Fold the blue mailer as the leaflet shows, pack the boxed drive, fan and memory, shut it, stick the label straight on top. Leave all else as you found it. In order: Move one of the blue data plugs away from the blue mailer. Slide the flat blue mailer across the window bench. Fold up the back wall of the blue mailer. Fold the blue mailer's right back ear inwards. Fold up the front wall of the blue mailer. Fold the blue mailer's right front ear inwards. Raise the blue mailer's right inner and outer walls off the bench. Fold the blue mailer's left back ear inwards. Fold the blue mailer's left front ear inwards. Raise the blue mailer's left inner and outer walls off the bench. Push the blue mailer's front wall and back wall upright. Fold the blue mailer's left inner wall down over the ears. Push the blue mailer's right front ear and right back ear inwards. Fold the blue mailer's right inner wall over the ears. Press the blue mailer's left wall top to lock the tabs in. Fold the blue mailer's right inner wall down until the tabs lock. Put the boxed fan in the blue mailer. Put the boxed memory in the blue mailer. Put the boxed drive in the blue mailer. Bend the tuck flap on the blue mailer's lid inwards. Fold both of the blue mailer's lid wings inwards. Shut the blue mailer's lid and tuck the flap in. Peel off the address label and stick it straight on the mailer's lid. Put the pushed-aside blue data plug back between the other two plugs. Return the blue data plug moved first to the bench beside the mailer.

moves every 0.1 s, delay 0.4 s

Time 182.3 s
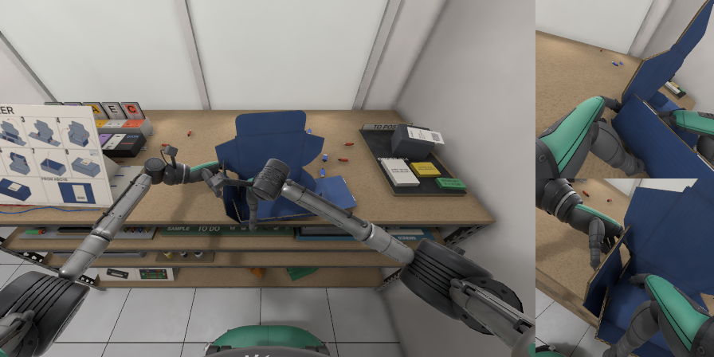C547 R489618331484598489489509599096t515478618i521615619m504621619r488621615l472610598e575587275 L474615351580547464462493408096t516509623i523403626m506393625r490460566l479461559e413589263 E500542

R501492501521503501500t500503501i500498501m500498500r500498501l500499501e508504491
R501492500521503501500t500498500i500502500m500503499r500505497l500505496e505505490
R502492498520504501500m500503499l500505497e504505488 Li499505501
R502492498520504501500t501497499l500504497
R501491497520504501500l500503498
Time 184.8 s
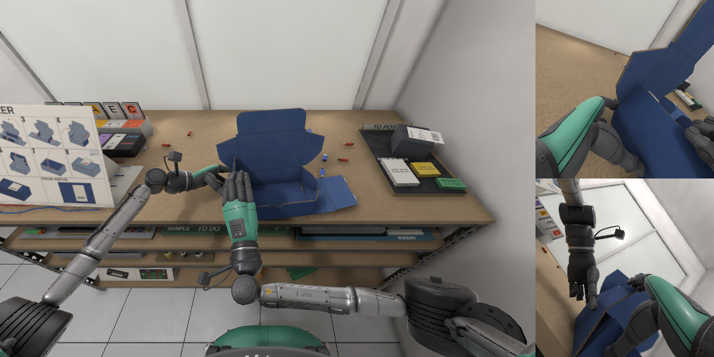C547 R484603329511540591466415541096t515481619i521613620m504613622r488614618l472611598e572596264 L477615349586547479481490402096t515512623i523400626m506393625r490460566l479461559e410591254 E500542

hold
Rt502506502
hold
Li499506501
L501500498500500500500t501499500
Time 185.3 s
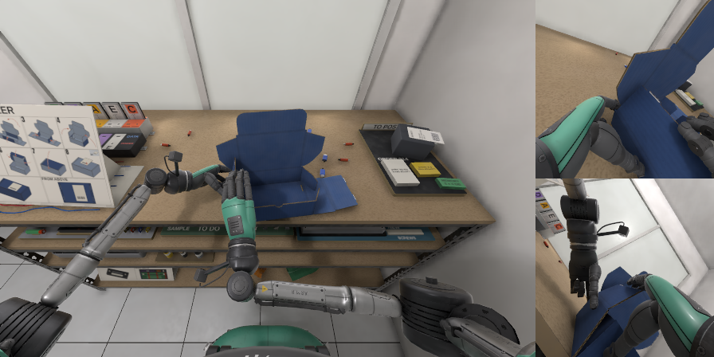C547 R484603330514542590466417544096t515480619i521613620m504613622r488614618l472611598e571596264 L477615349586547479482490402096t515512623i524401626m506393625r490460566l479461559e410591253 E500542

L502500498500498500500
R501499502499501501500 L503500498500495500500
R502499503497502502500 L504500498500494500500
R504498505493503505500 L504500497500494500500t501499500i499507502
R506498508489504509500 L503501497500494500500
R507498509487505512500t501506502 L503500498500495500500t501498500i499506501
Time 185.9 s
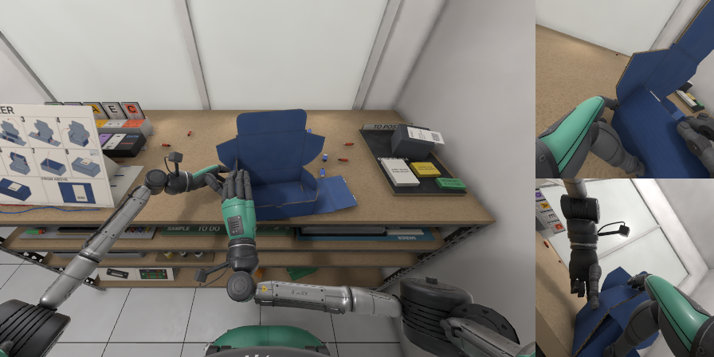C547 R484603330514542590466417544096t515481619i521613620m504613622r488614618l472611598e571596264 L477615349586547481484490402096t515512623i523401626m506393625r490460566l479461559e410591253 E500542

R507498510487505514500t502506502 L503500498500496500500t501496501i500505501
R507499509487505515500 L503500498500497500500i500504500
R508501508488504516500 L502500499500498500500i500504501
R509502508488504516500t504505502 Li500504500
R509503509487503515500e504500499 Lt500498500i500504501
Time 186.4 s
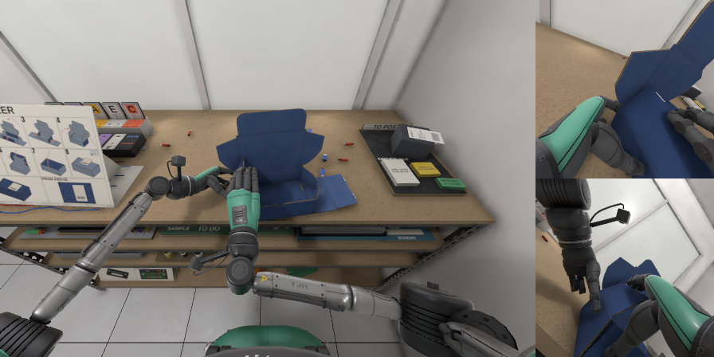C547 R487604332512559580481423560096t514481619i521613620m504613621r488614618l472611598e570597262 L478615349588547490494490401096t516512622i523402626m506393625r490460566l479461559e409592249 E500542

R507504509485502513500i500499500e502499501
R506506508484502510500e499499501 L501500499i500507502
R503507506483502506500 Li500507502
R501508504482501501500t503503501 Lt499502500
R499508502481499499500t502502501m503502500 Lt499503500
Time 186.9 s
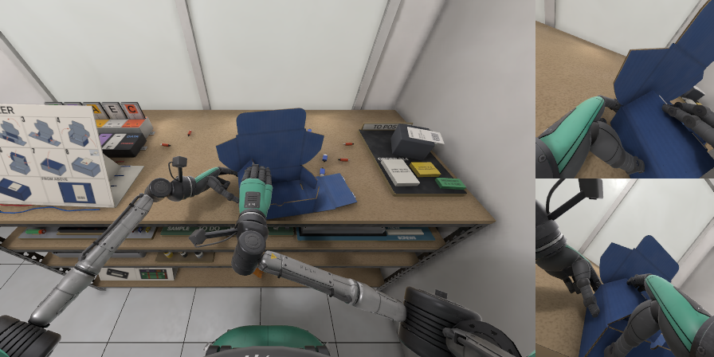C547 R490606336498578562504438578096t515482619i521614620m504613621r488614618l472611598e570598260 L479615349588547492497490401096t516509623i523399625m506393625r490460566l479461559e408593248 E500542

R499508501481498501500t502501500i499497501 Lt499503500i501508502
R500507501481497504500t502500500m504504499 Lt500502500
R501505500481497507500t501499500
R500506500482496509500t499497499i500495502m505505498e503496507
R500508501483496511500t498497499e507495507
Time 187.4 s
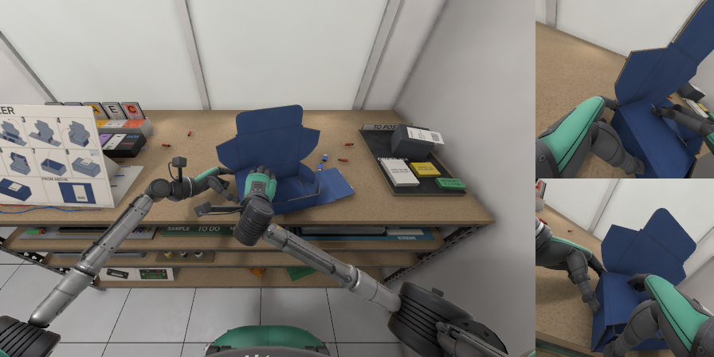C547 R491610337494593536509465593096t516484620i521615619m502611622r488614618l472611598e567598261 L478615349588547493497490401096t515511623i523399626m506393625r490460566l479461559e408593248 E500542

R499509502484495512500t498498499i500493503m506504498
R498510501485494513500
R497510501486494513500i500493504m506505499 Li501507501
R498508502488495513500i501497502m499500501 Li500503500
R498506501490495512500m497498501 Li500502500
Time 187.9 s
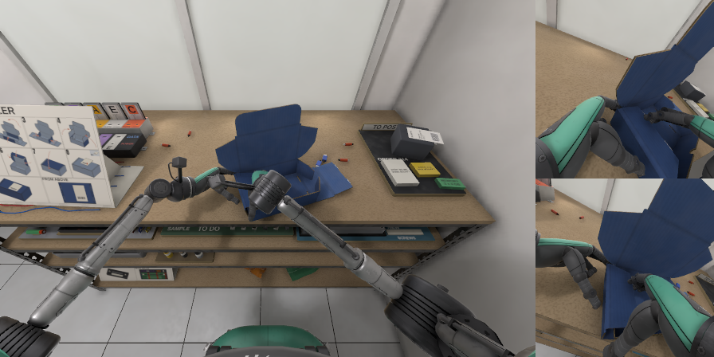C547 R492613336479597507508494600096t516482619i521616618m502612622r488614618l472611598e567597264 L478615349588547493498490401096t515512623i523399626m506393625r490460566l479461559e408593248 E500542

R498506501491495510500i502499500m497497501
R498505502493495508500i502500500
R497505502494496506500t498501500i502501499
R498504501496497504500t497502501
Rt496502501i501502499 Li500503501
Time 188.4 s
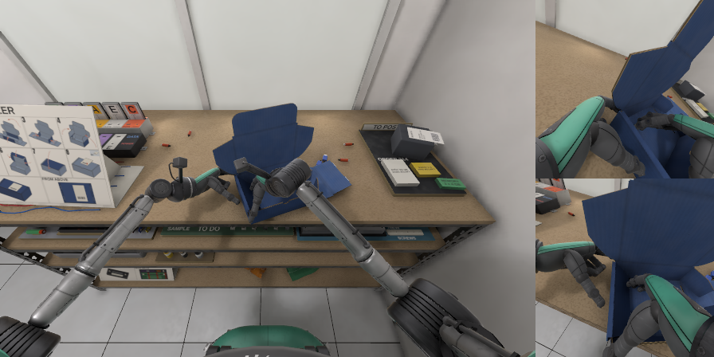C547 R490617336458589484497517599096t516480619i520610622m505615621r488614618l472611598e569598262 L479615349588547492497490401096t515512623i523402626m506393625r490460566l479461559e408593247 E500542

R500503500499499501500i501502499r499500500 Li500504501
Rt496503501i501502500r499499500
hold
Rt496503501i501501500r499499500 Li501505501
hold
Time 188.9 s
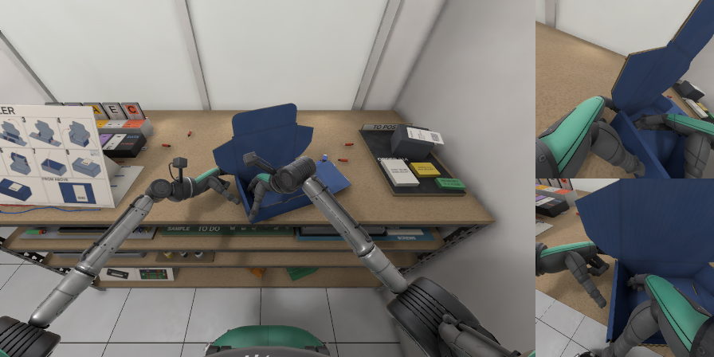C547 R489618336453584475491523597096t517479619i521611621m504614621r488615618l472611598e568597263 L479615349588547492497490401096t515512623i523402626m506393625r490460566l479461559e408593248 E500542

Rt496504501
Ri502501500r499498501
hold
Rr498498501
hold
Rr498498502
Ri501499499
R500503500
Rt497504501 Li500504501
hold
R500503500i500499501
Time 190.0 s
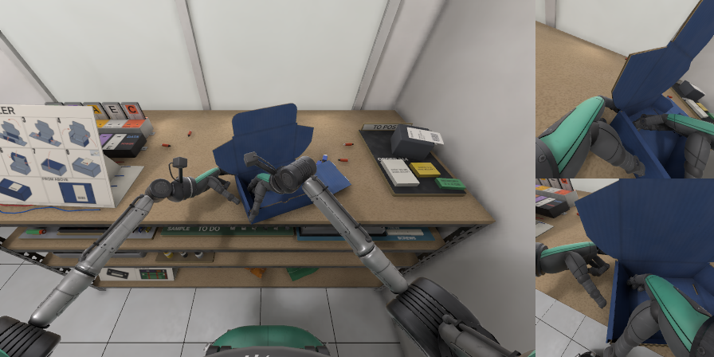C547 R489618336452584475491523597096t515481619i522614620m504614621r488614617l472611598e568597263 L479615349588547492497490401096t515512623i523402626m506393625r490460566l479461559e408593248 E500542

hold
Rt498502501 Li500503500
Ri501498501r499498500
Li500503501
Ri501498501 Li500506502
Li500505501
Li501503500
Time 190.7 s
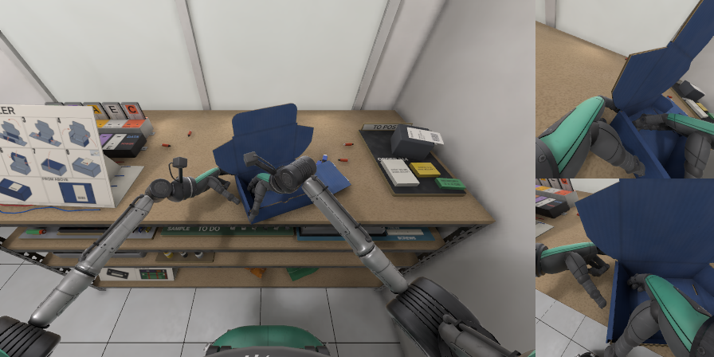C547 R489618336452584475491523597096t514482619i521614619m504614621r487614618l472611598e568597263 L479615349588547493497490401096t515512623i523402626m506393625r490460566l479461559e408593248 E500542

Ri500498501
hold
Rt499503502 Li500502501
Rr499498501 Li500503501
Ri501498502
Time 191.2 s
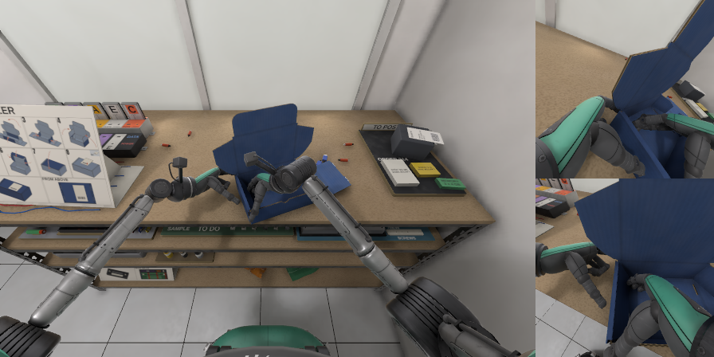C547 R489618336452584475491523597096t515480619i521613620m504614621r487614617l472611598e568597263 L479615349588547492497490401096t515512623i523403626m506393625r490460566l479461559e408593248 E500542

Rt499506502
Rt499507502
hold
Rt498506501i500499500
hold
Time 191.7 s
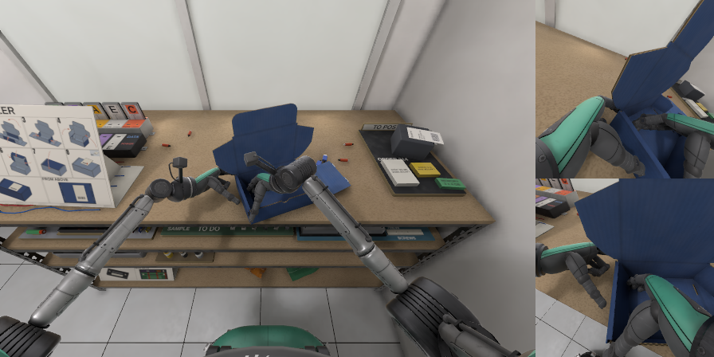C547 R489618336452584475490523597096t515478619i521613621m504614621r487614617l472611598e568597263 L479615349588547492497490401096t515512623i523402626m506393625r490460566l479461559e408593248 E500542

Ri500499499r499498501
Li500502500
Rt498501501
Li500503501
Rt498500501 Li500505501
Li500504501
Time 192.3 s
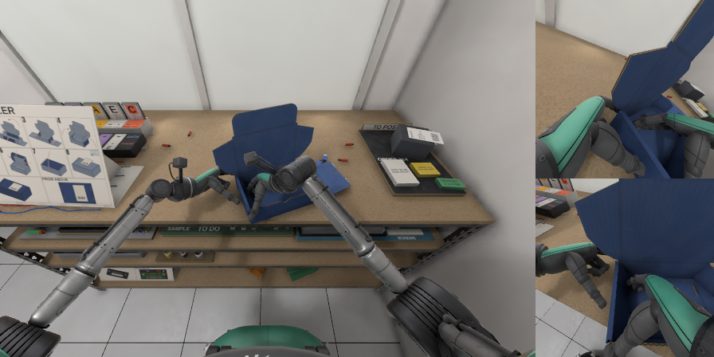C547 R489618336452584475490523597096t516484620i521613620m504614621r487614618l472611598e568597263 L479615349588547492497490401096t515512623i523402626m506393625r490460566l479461559e408593248 E500542

Rt498503501 Li500503500
Rt498504501 Li500503501
Ri500499501 Li500502500
Rt498504501 Li500503501
hold
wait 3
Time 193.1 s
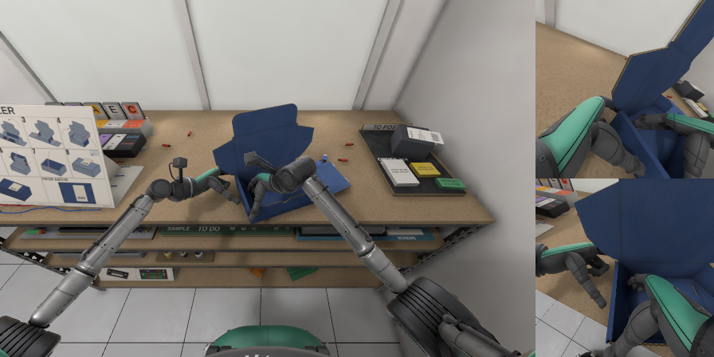C547 R489618336452584475490523597096t515480619i521613620m504614621r487614618l472611598e568597263 L479615349588547492497490401096t515512623i523402626m506393625r490460566l479461559e408593248 E500542

Li501502500
R503502500499495500500r500498501
R505502501499490500500 Li500501500
R507501502499486500500 L497500500i500503501
R507500502499485500500t499502500i501498501 L492500499
R507500503500486500500t499501500r499501500 L482499496i500502500
R506500503500489500500 L473498493i500501500
R503500501500493500500t499499500r499502500 L471496487503504503500
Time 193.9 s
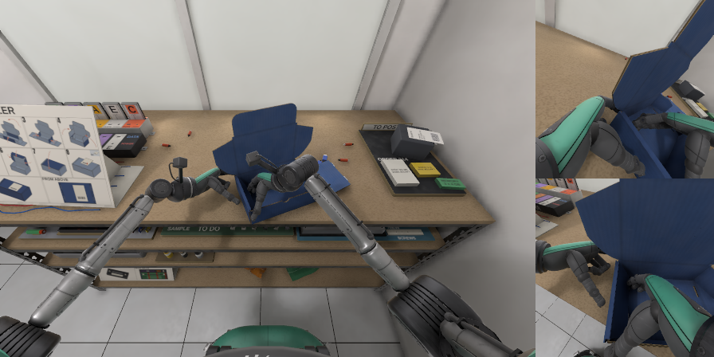C547 R490618336454584472484523596096t515482619i521613620m504614621r488613618l472611598e569597264 L479615349588547492497490401096t515512623i523402626m506393625r490460566l479461559e408593248 E500542

Rr500501499 L474495481506508506500i500492498
Rt500499500 L479494478509511509500i500491498
R500500500 L484494479510511509500
L490495484507509507500i500497499
Ri500499500 L494498491504505504500
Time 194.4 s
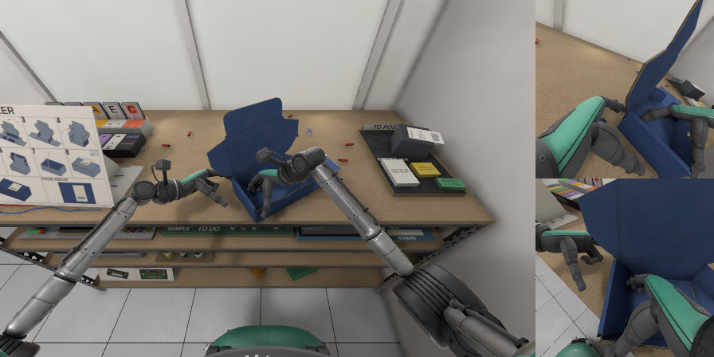C547 R493618337461584463464523590096t514482619i521613620m504614621r487613618l472611598e571594268 L469615345587549491495491401096t515512623i523404627m506393625r490460566l479461559e403590243 E500542

R500500500t501500500 L498499496502503502500
Ri499499500 L499500499
L500499500500500500500
L500500500
hold
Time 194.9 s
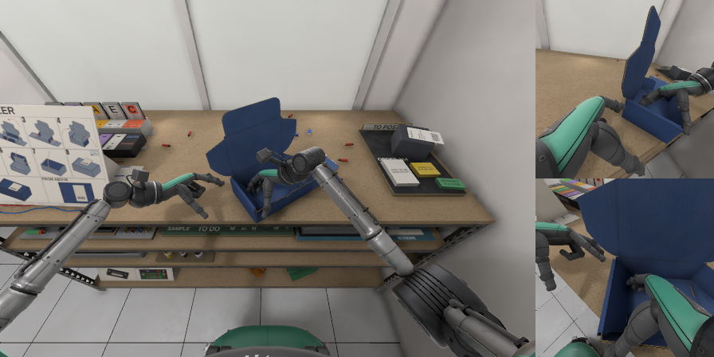C547 R493618337461584463464523590096t514481619i522612620m504614621r487614618l472611598e571594268 L461613336578561486480503402096t515512623i523396625m506393625r490460566l479461559e397586237 E500542

hold
Li499497499r500504509l500500502
Li498497499m499500500r498491538l501500523
Lm498500500r496459553l497480545
Ri501500501 Lr497440542l491446541
Lr499452517l492438517
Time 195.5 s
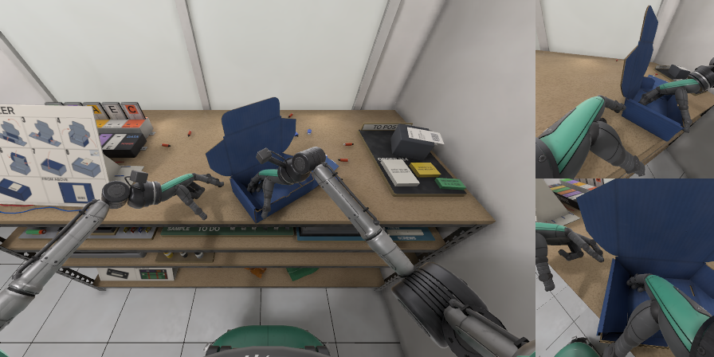C547 R493618337461584463464523590096t515481619i521612620m504614621r487614618l472611598e572594268 L460613336577562486479504402096t515512623i523397625m506393625r490460566l479461559e397586237 E500542

Lr501476501l496462499
Lr501485497l501485495
Ri500499500 L501499500t500493501i500502500m500503500r500496498l501512503
Rt500499500 L505494496504502503500t500487501i500507501m500509500r500505499l501513504
L510488492508505508500t500484501i500512501m500513500r500511500l500505502
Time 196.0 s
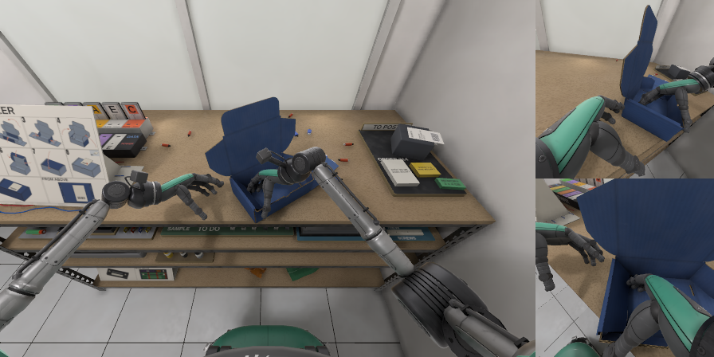C547 R493618337461584463464523590096t515481619i521613621m504614621r487614618l472611598e571594268 L460613336577562486479504402096t515512623i521394624m504393625r487408624l472413609e397586237 E500542

L515483488510507511500t499486500i500514500m500513500r500512500l500502501
Rt500501500 L517480486512508512500t499487500i500512500m500513500r500512500l500507501
L518481486513508512500t500487500i500512500m500512500r500512500l500512501
L518484487514507512500t500489500i500513500m500512500r500512500l500505500
L517488490514508512500t500497500i500511500m500511500r500506500l500504500
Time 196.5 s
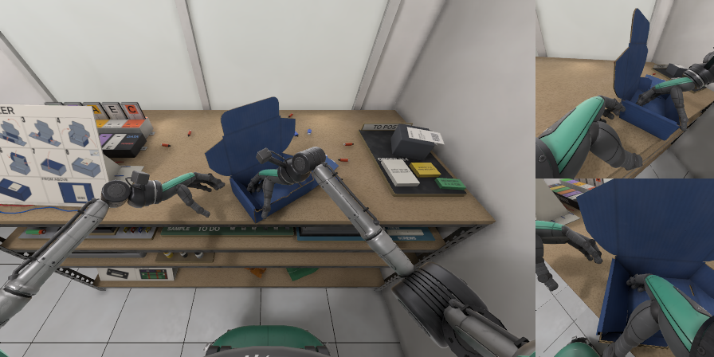C547 R493618337461584463464523590096t515480619i521613620m504614621r487614618l472611598e572594268 L462610334573567487476508403082t516500624i521402625m504402625r488404622l472411609e395585237 E500542

L516492493513508512500t500498500i500505500m500505500r500505500
Ri499499500 L517496497513508512500t500502500i499500500m500499500r500503500
L517499500513509512500t501493499i500503500m500501500
L518499503513509511500t500499500i500501500
L520499505513509510500t500496500i500503500m500502500
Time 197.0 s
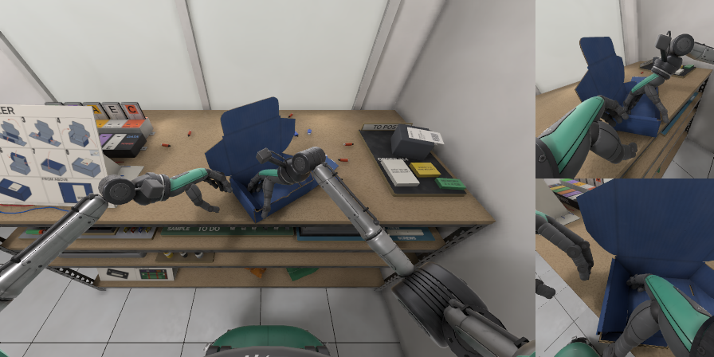C547 R493618337461584463464523590096t515481619i521613620m504614621r487614618l472611598e571594268 L471602328554584496459523412045t515482624i521423625m504422625r488422622l472421609e391581237 E500542

L521500506514510510500t500501500i500499500m500501500
L521502507514510509500t500501500i500499500
Ri501499500 L518508507510509508500
L513514507505507507500
Ri501499501 L508520505500505506500
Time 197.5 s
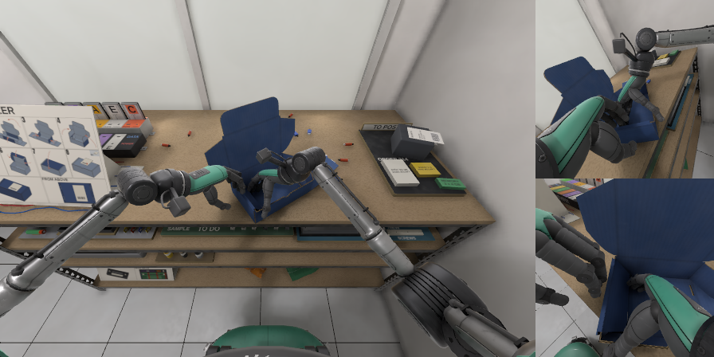C547 R493618337461584463464523590096t515481619i520613620m504614621r487614618l472611598e571594268 L480602329536593510440531426040t515480624i521426625m504425625r488425622l472422610e395582243 E500542

L504523503497502506500
L501521501496500506500
L501517500496500506500
L500510500497500504500
L500504500
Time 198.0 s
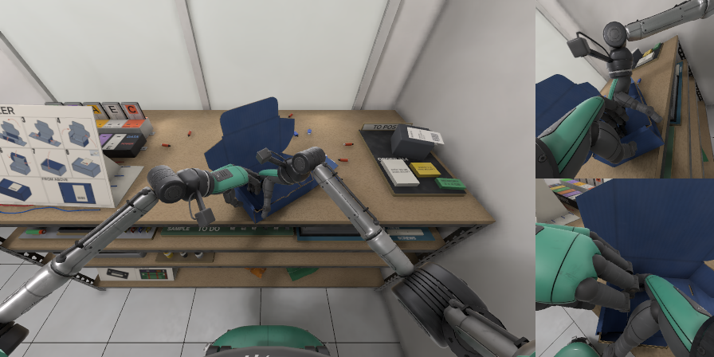C547 R493618337461584463464523590096t515481619i521613620m504614621r487614618l472611598e571594268 L487608333524595519425530441040t515481624i521425625m504425625r488425622l472422610e400585251 E500542

hold
hold
hold
hold
Ri499500500
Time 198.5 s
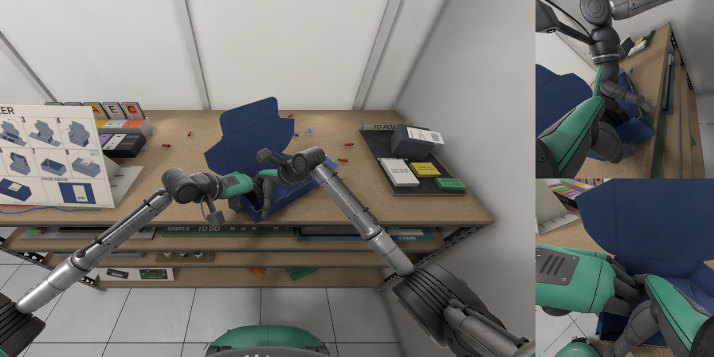C547 R493618337461584463464523590096t515481619i521612621m504614621r487614618l472611598e571594268 L488615333516598513423521440040t515481624i521425625m504425625r488425622l472422610e403587253 E500542

L500499499
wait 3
Ri500499500 Lt500496500i500505500m500504500r500505500l500504500
L499501500499501501500
Lt500496500i500505500m500504500r500505500l500504500
Ri501499500 L499501499499501501500t500497500i500505500m500504500r500505500l500504500
L499501499499501501500t500497500i500502500m500504500r500505500l501505500
L499502499499502502500t500497500i500499500m500501500r500506500l501505500
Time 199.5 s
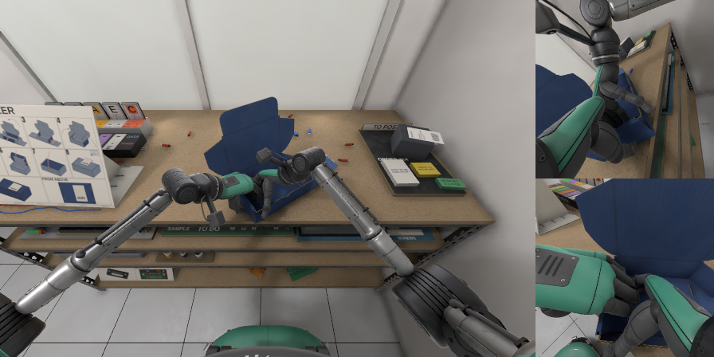C547 R493618337461584463464523590096t515481619i521613620m504614621r487614618l472611598e571594268 L488615333516598513423521440039t515480624i521427625m504426625r488426622l472424610e403587253 E500542

Ri500501500 L499502499498502502500t500497500m500498500r500501500l500505500
L499502499t500496500l500505500
L499502499499501501500l500506500
L499502499499501502500t499500500i500501500l500499500
Lt501487496i500508498m500504499r500503499
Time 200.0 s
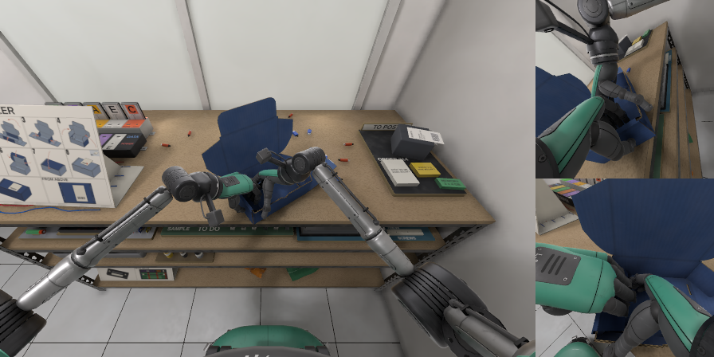C547 R493618337461584463464524590096t515481619i521612620m504614621r487614618l472611598e571594268 L487616333514598511421518441028t515475624i521432625m504432625r488434622l473431610e403586254 E500542

L500501500499500501500t503474491i499516496m500508498r500505499
Lt504466485i499519494m500510497r500506498
Lt503473487i499517494r501506498
Lt503477489i500519493m500509497r501506498l500503500
Lt503479490
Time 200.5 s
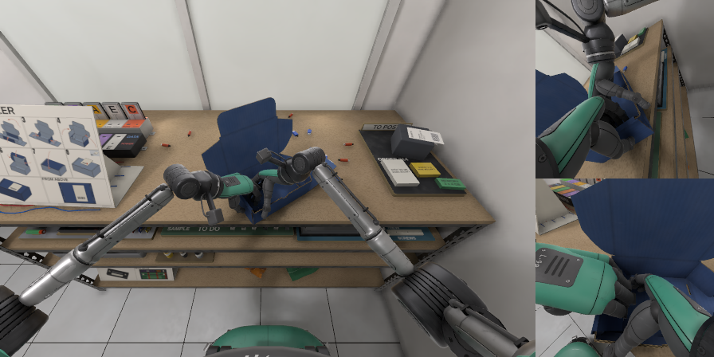C547 R493618337461584462464524590096t515481619i521613620m504614621r487614618l472611598e571594268 L487616332512599509420515442025t515471624i521432625m504430625r487433622l472434610e403586255 E500542

Lt503478489i500519493m500509497l500504500
Lt503476488i499519493
R502498501i500495503m500494503r500495503l500491506 L500499500502501497500l500502500
R506495502i500490505m500488504r500490504l500487508 L500499500505503493500
R508491503i500488505m500488503r500489504l500488507 L500500500507504490500
R509487503501498499500i500489502m500490501r500490502l500492504 L499500499507503489500
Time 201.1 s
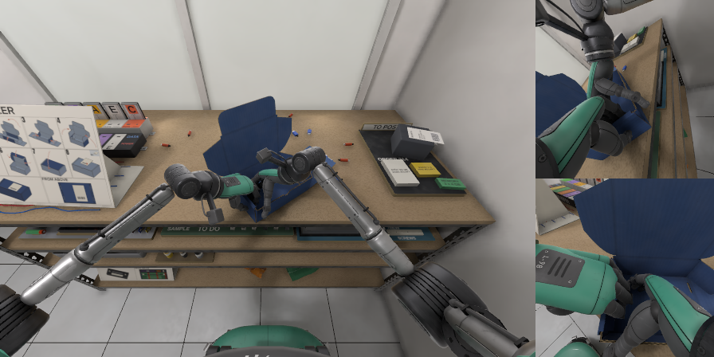C547 R493617337461584463464523590096t515481619i521613620m504614621r488614617l472611598e571594268 L487617332511599508419514442007t516460621i522438624m504437624r488438621l472437610e403586256 E500542

R509483502504494498500i500491501m500489500r500489500l501491504 L499500500507502489500t501477489i499520492m501508497r500504499
R510480502508489497500i500490500m500488500r500489500l501490503 L498499500507501489500
R511480502511486497500i500488500m500488500r500488500l500490502 L499500499506500491500
R512480502512485497500i500489500m500488500r500488500 L499499499505500493500
R514480504512485497500i500490500m499495500r500489500l500496500 L500500499
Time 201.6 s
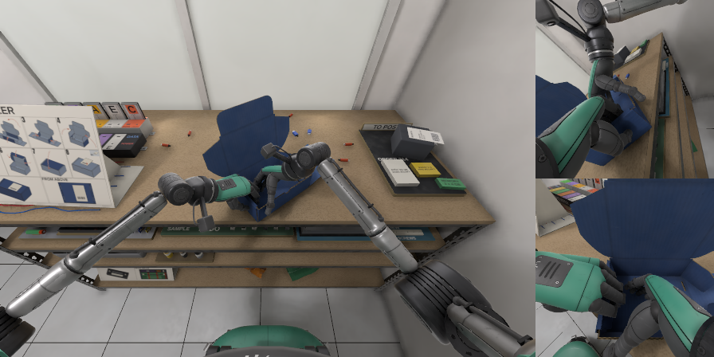C547 R496614338462585463463523590096t515481619i521600626m504600625r488602622l472597606e573592269 L487617332524596515420529448007t517459621i521437625m504438624r488439620l472438610e401586251 E500542

R517480508513485497500i500496500m499495500r500495500 L500500500499500501500t500478490i498521491m500509496r500505499
R522480515513485498500t500501500i500501500m500499500r500497500l500498500 L501501500496500505500
R528478525512485498500t500515504i500494499m500496499 L502502501494500509500
R529479527511487498500t500499500i500498500m500498500 L502503501494500511500
R524483522509491499500t500501502 L501502501495500509500
